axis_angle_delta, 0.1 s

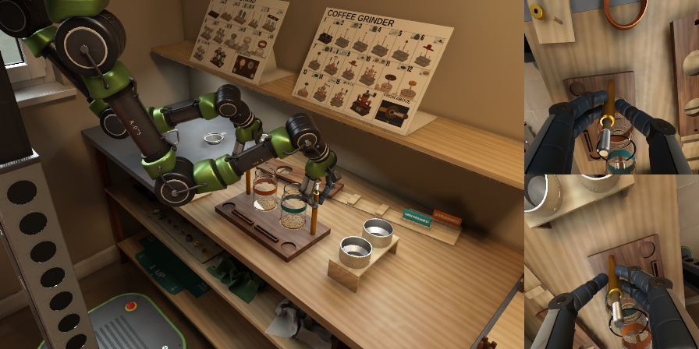R 508 -511 962, -4 -1 -100, -97 22 4, 9, tips 0 -13 146, 12 12 147, -12 14 146. L 510 -220 962, -3 0 -100, 98 -22 -3, 9, tips 0 13 145, 12 -13 147, -12 -13 146. Base. Camera -253 -1091 1623, 59 62 -52, 73 -68 0

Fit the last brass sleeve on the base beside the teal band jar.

right position: 0.0 0.0 0.0; gripper: 2.9; thumb: 0.0 -1.3 0.0; index: 0.0 1.2 0.0; middle: 0.0 1.2 0.1
left position: 0.0 0.0 0.0; gripper: 2.4; thumb: 0.0 0.9 0.0; index: 0.0 -0.7 0.0; middle: 0.0 -0.8 0.0
base: 0.0 0.0 0.0
